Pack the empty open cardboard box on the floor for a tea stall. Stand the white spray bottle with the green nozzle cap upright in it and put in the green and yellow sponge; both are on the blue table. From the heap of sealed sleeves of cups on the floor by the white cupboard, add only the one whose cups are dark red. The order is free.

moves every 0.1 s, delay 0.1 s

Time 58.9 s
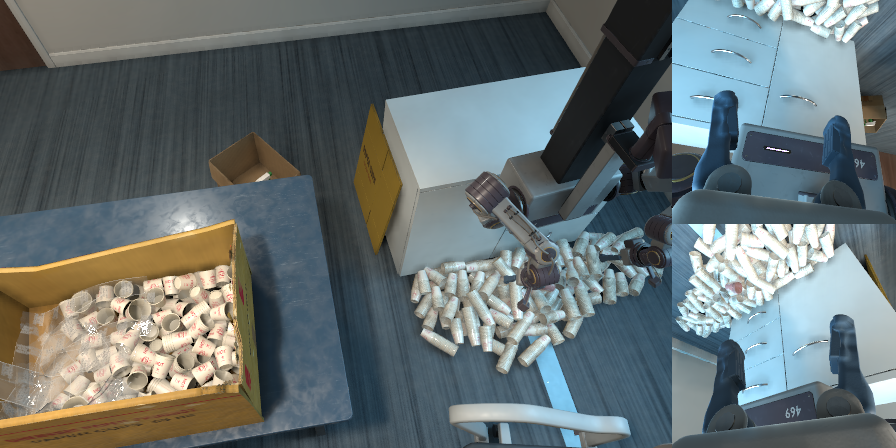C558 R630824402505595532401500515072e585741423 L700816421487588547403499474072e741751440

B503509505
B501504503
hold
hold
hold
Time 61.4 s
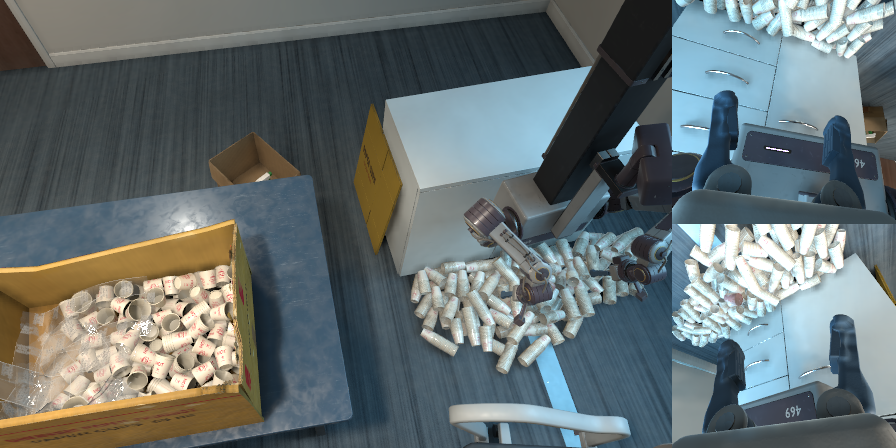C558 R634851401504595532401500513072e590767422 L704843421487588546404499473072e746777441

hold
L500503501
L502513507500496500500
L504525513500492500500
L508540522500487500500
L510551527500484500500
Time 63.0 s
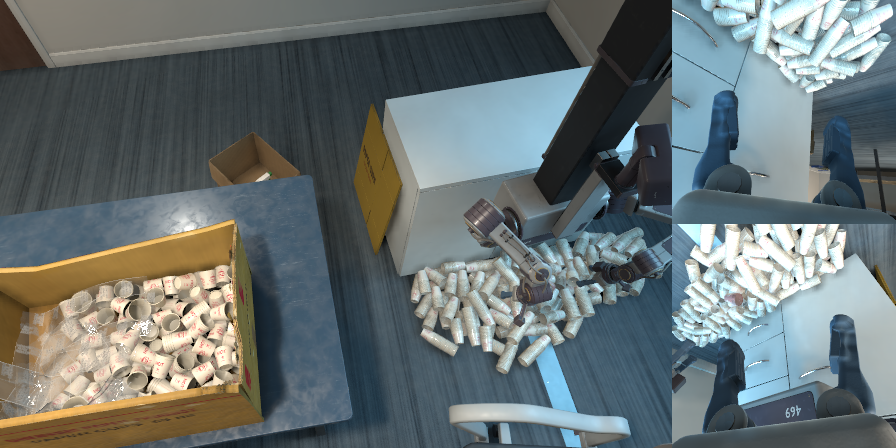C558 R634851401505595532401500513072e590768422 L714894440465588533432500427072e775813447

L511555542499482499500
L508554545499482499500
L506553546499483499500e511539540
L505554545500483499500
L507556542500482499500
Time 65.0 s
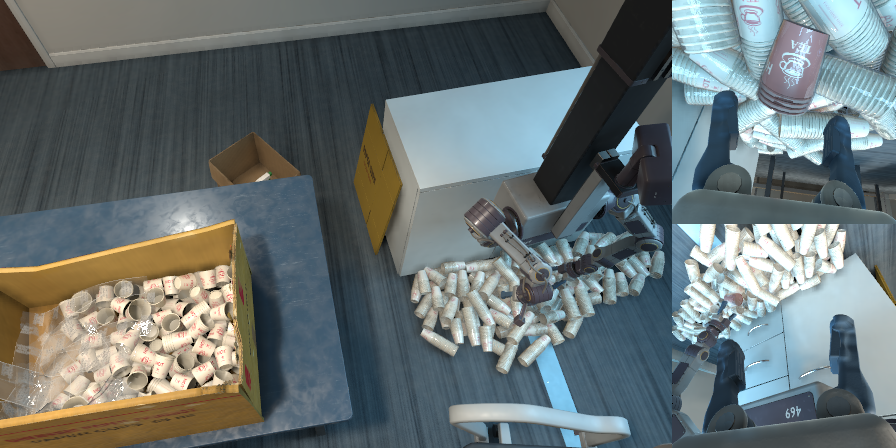C558 R634851401504595532401500513072e590768422 L724974476455589507485500401072e767867465

L501507499
L502515498500500501500
L499523498
L495527499
L491527501
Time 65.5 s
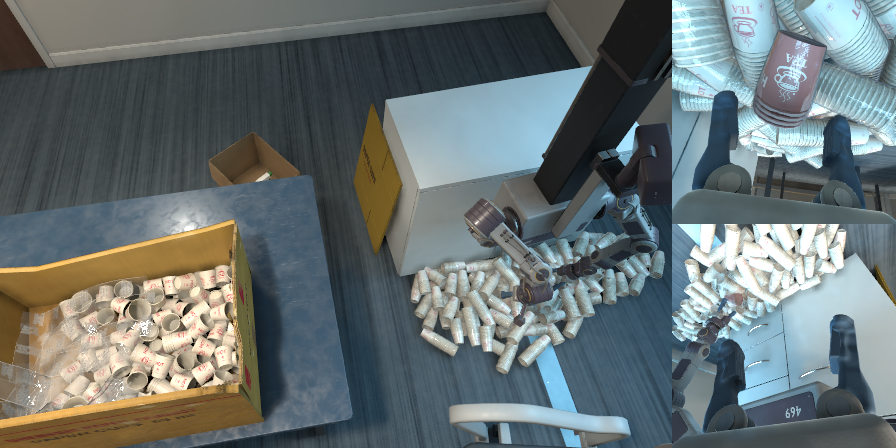C558 R634851401504595532401500513072e590768422 L724978475454589507485500401072e764869465

L489526501
L490522502
L491518501
L494511501
hold
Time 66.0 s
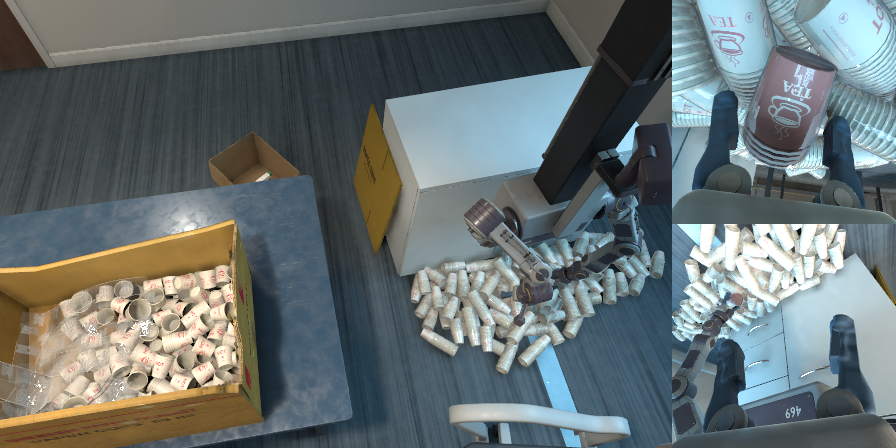C558 R634851401504595532401500513072e590768422 L720987476454588507485500401072e755878467

L499502500
L501501500499500500481
hold
hold
hold
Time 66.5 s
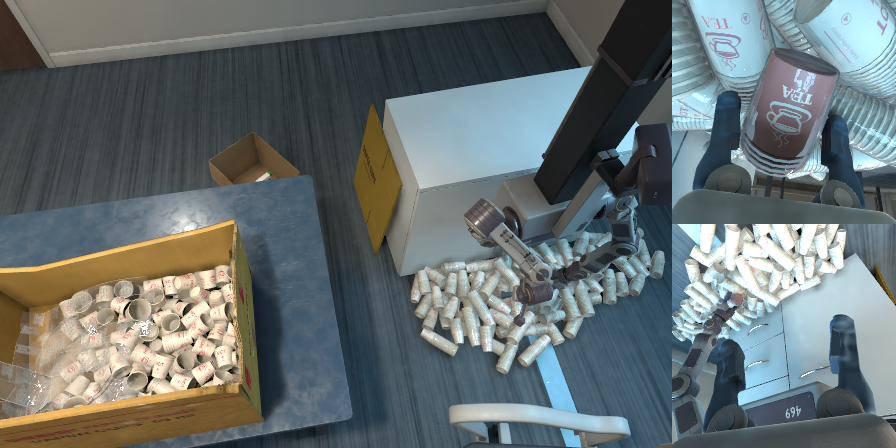C558 R634851401504595532401500513072e590768422 L720988476454589507485499401064e753879468

hold
L500500500
hold
L500500500500500500490
hold
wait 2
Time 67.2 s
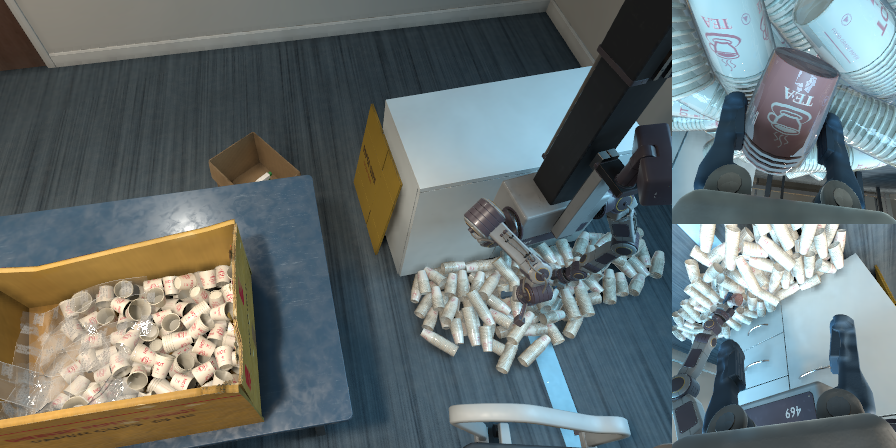C558 R634851401504595532401500513072e590768422 L720988476454589507485499401058e753879468

hold
hold
L501492500
L503483500
L505472499501500499500e530478495
L506464498e535472495
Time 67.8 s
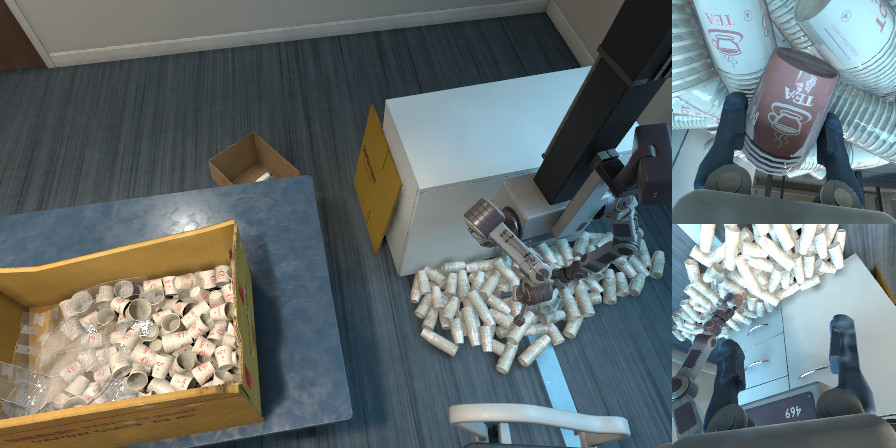C558 R633851401504595532401500513072e590768422 L720987476454589507485499401058e755878467

L503455498
R500500500 L500447499
L497439499
L496433498
L497429495501503502500
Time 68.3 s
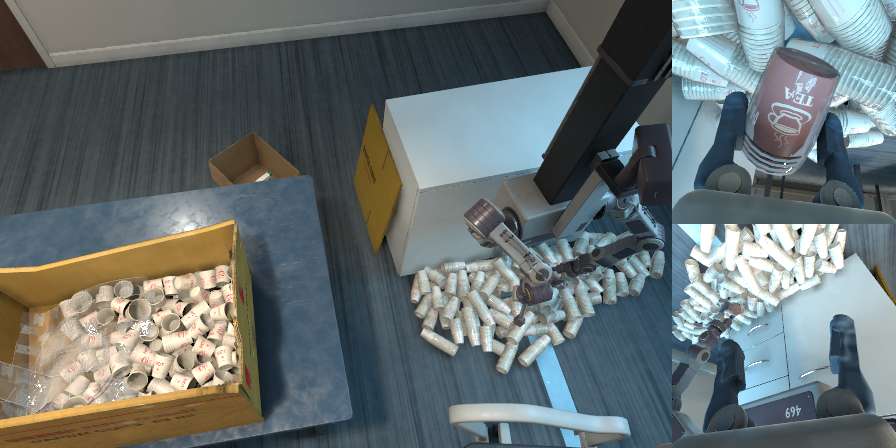C558 R633851401504595532401500513072e590768422 L721970476456589507485500401058e769864466

L499428493501507502500
L501428490502513503500e525447511
L503429487502517503500e520449512
L506430485502519503500e516451513
L508431483502519503500
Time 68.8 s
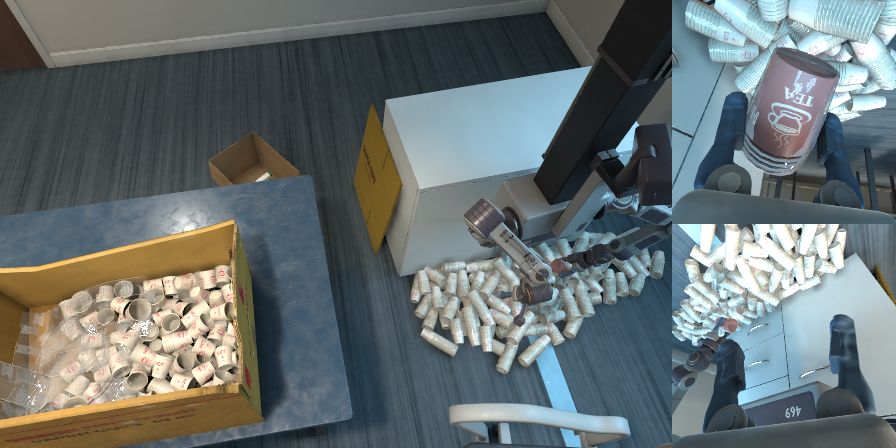C558 R634851401505595532401500513072e590768422 L721942473455588512475501403058e781844469

L512433479502519502500
L516436475502519502500
L520439470502518501500
L523440467503517501500
L523440466503517501500
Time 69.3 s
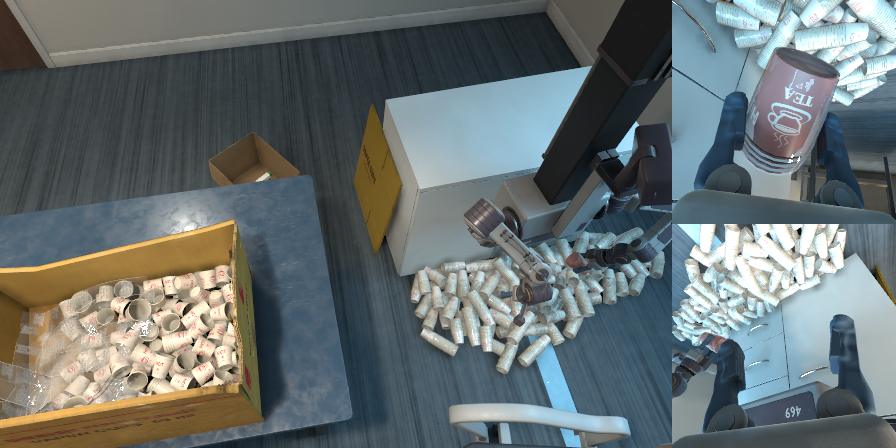C558 R633851401505595532401500513072e590768422 L726916464456587524452500412058e785827474

L521439467503517501500
L518438469503518501500
L515436472503518502500
L511433476503519502500
L507430481503519502500e485450484
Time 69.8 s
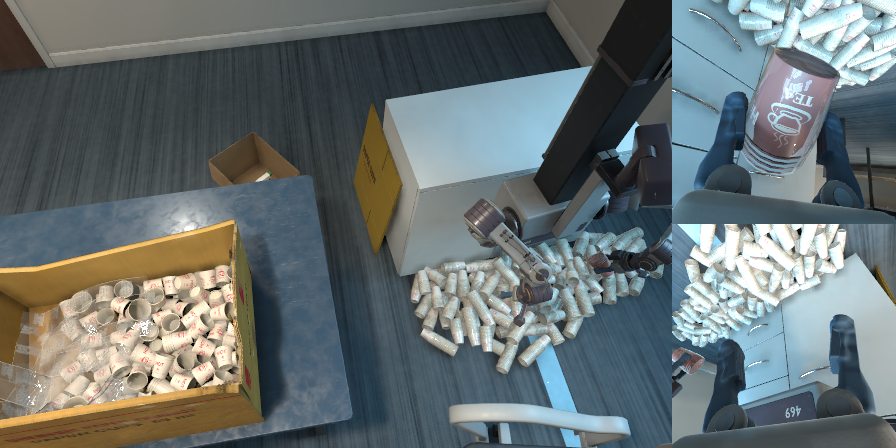C558 R634851401504595532401500513072e590768422 L734892452462585536433502425058e784815470

L504429487503519502500e478440488
L501428493503519502500e472434494
L499427500503519502500e469437502
L497429506503519503500e466440508
L496437508503517502500e467450510
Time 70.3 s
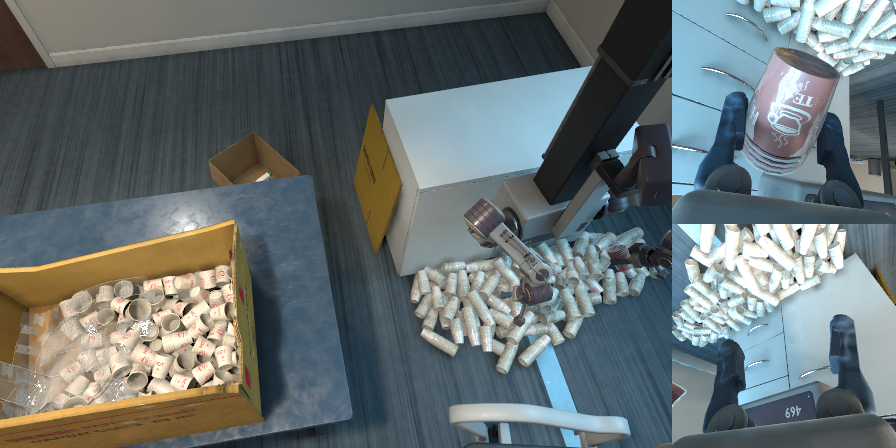C558 R634851401504595532401500513072e590768422 L736865446471584546417501445058e776793467

L496449508503514502500
L497466505
L498481503502505501500
L499492501
hold
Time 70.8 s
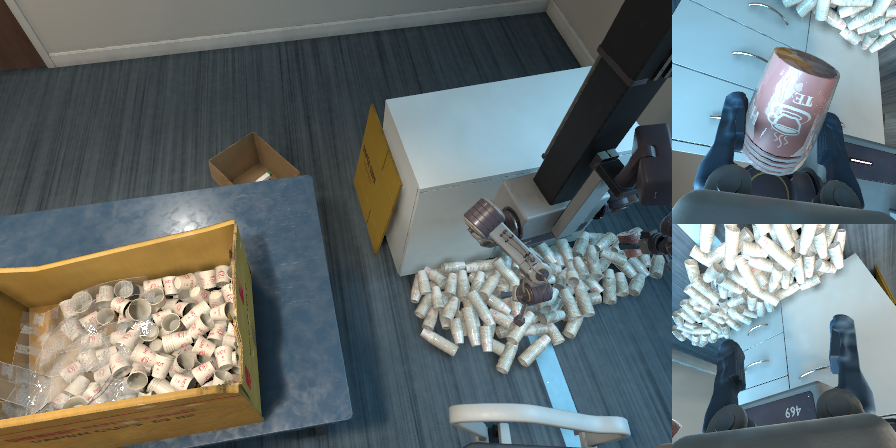C558 R633851401504595532401500513072e590768422 L735847449478582552408501460058e767779470

hold
hold
hold
R500496500e500496499 L500496500e501496500
R500489500e500489499 L500489500e501489500
R500479500e500480500 L500479500e500480501
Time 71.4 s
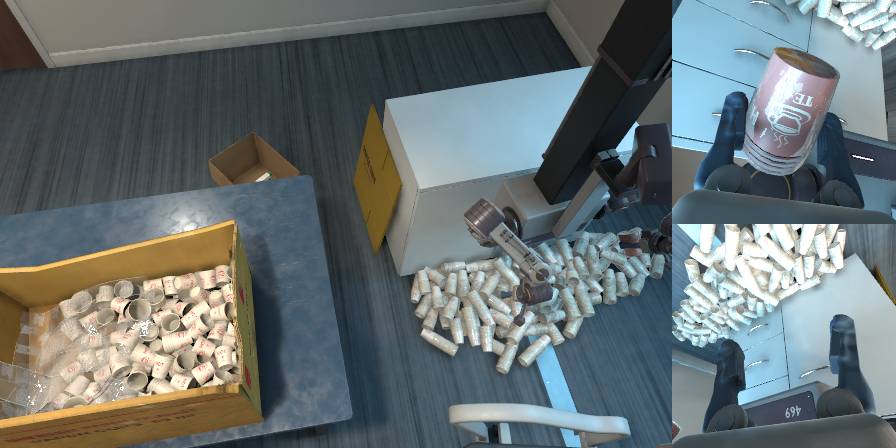C558 R633850401504595532401500513072e590768422 L734846449478582553408501461058e766779470

R500471500e500474502 L500471500e498472502
R500467500e500471503 L500467500e497469502
R500468500e500470502 L500468500e498469501
R500469500e500470501 L500469500e499470500
R500469500e500470500 L500469499e500470500
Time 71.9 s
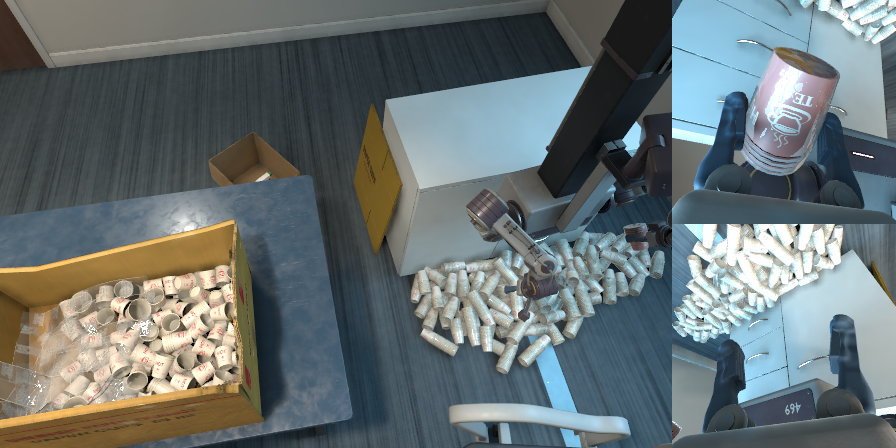C558 R633839401504595532401500513072e590758423 L734834449478582553408501461058e765769470

R500470500e500470500 L500470499e500470500
R500471500e500470500 L500471500e500471500
R500472500e500471500 L500472500e500471500
R500475500e501472498 L500475500e502473500
R500481500e501476496 L500481500e504478499
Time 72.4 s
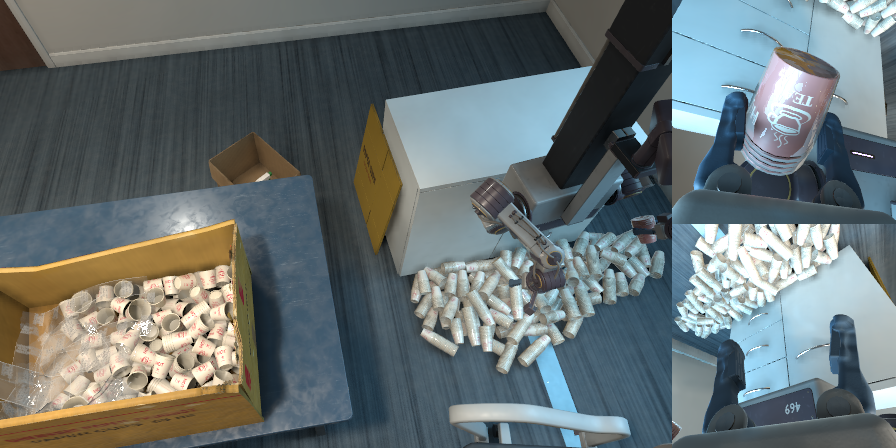C558 R633828401504595532401500513072e590747423 L734823449478582553408501461058e765757470

hold
hold
hold
hold
hold
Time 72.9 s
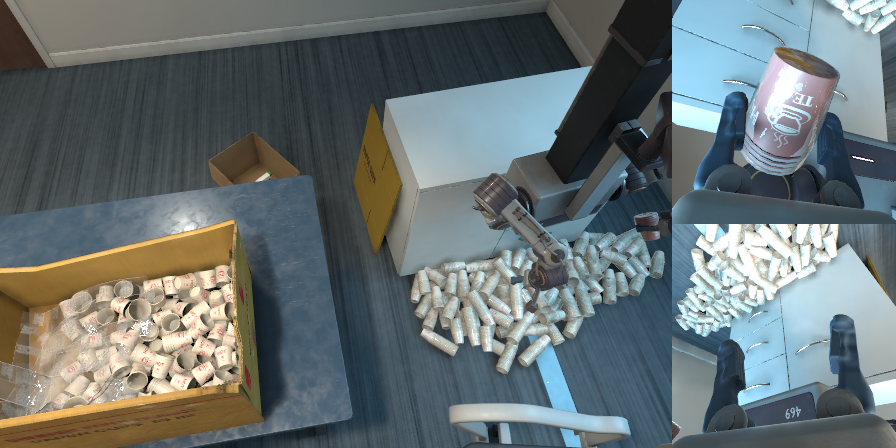C558 R633824401504595532401500513072e590741422 L734819449478582553408501461058e766752470

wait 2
B497499502
B493498504
B488498507
B485497510
B481496512
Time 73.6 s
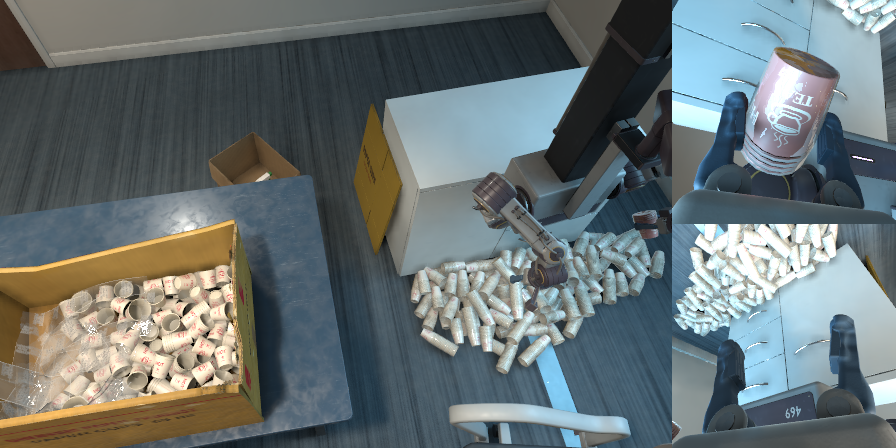C558 R633824403504595532401500512072e590741423 L733819452477582553408501460058e765752473

B477495514
B473495517
B469494520
B466493522
B462492524
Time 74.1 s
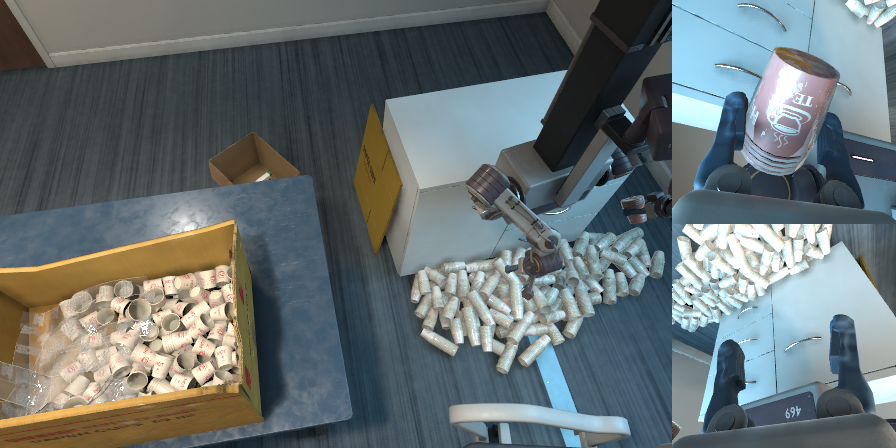C558 R631824412502595532400500507072e586741430 L728819467474582552411501455058e759752490

B459491526
B455490528
B452490530
B449489532
B446488534
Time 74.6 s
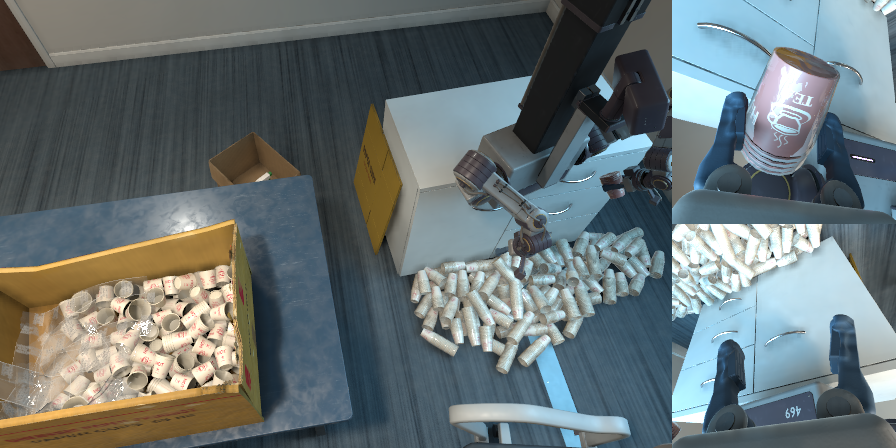C558 R625824429499595532400500497072e579741442 L717819492470582549416501446058e745752518

B443487536
B440487538
B438486540
B436485541
B433485542
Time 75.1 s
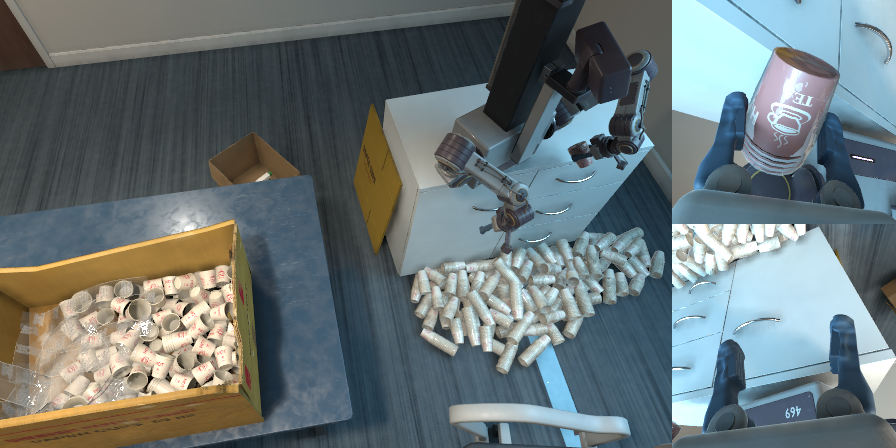C558 R616824450495595532401500484072e568741457 L699819525463582544423501436058e723752554

B431484544
B429484545
B428483546
B426483547
B425482548
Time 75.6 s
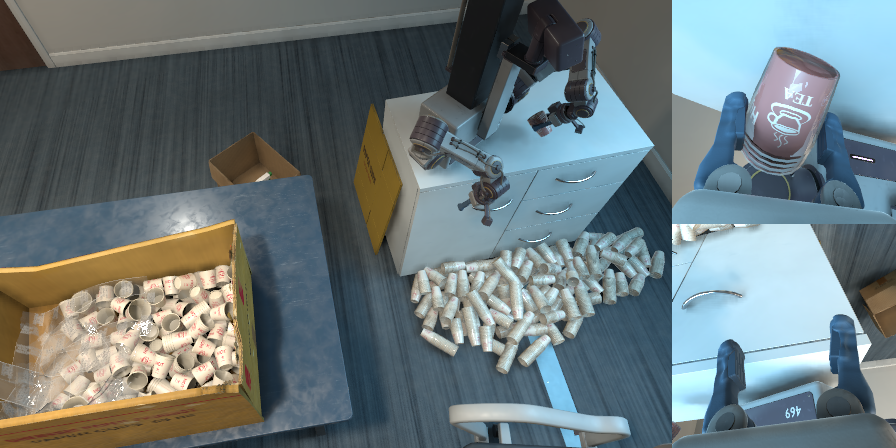C558 R600824474490595531405500469072e553741474 L671819561457582538434501425058e690752593

B424482549
B423482549
B422482549
B421482550
B421481550
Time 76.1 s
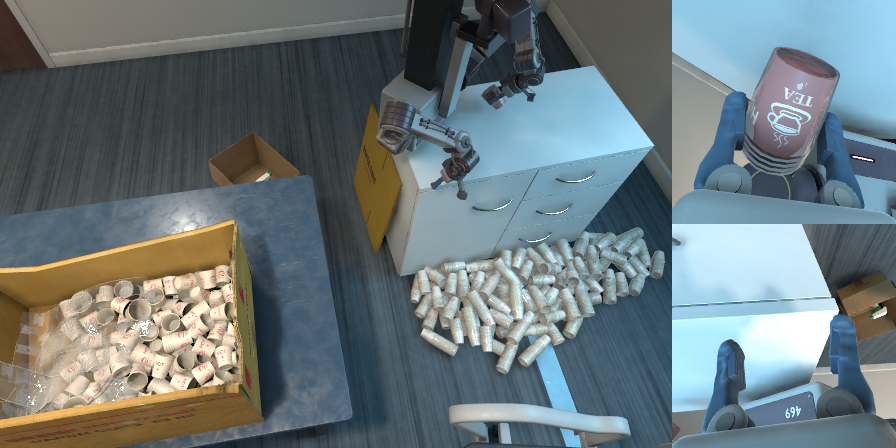C558 R580824496485595529412500453072e532741488 L634819594451582530448501414058e647752630

B421481550
B421481550
B422482550
B422482550
B423482549
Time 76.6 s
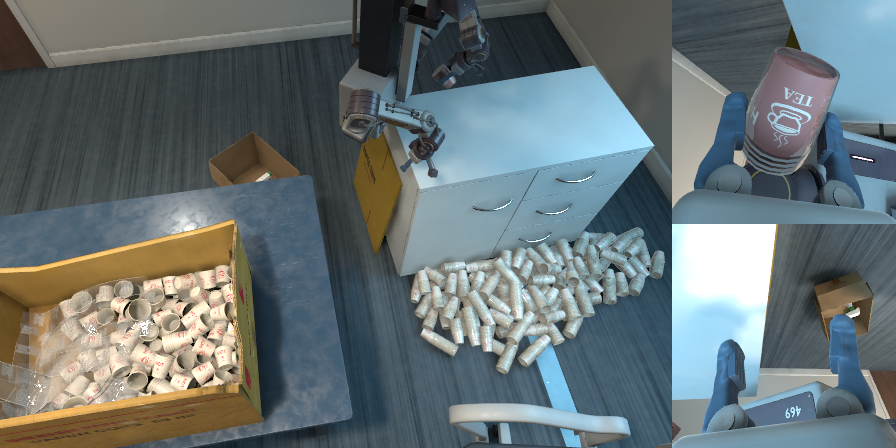C558 R554824516480595525422500438072e509741499 L590819622446582521464500407058e597752659

B424482549
B425482548
B426483547
B427483546
B429484545
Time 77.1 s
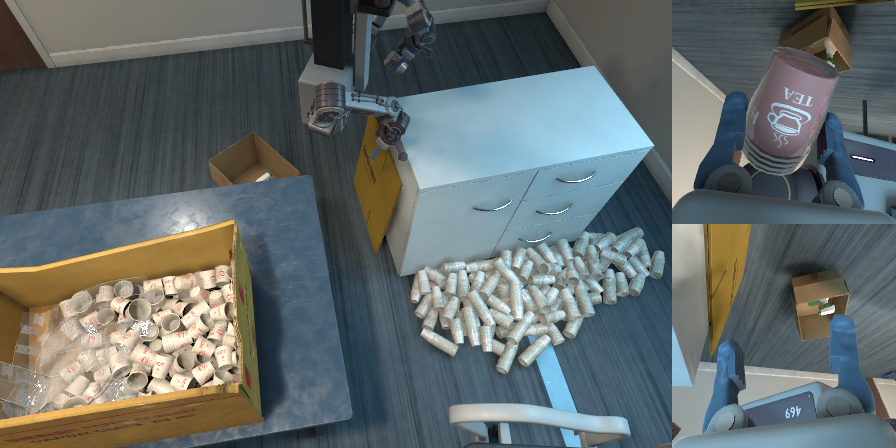C558 R526824530476595522433500425072e485741506 L543819641444582511481500402058e544752678

B431484544
B433485542
B435485541
B438486540
B441487538
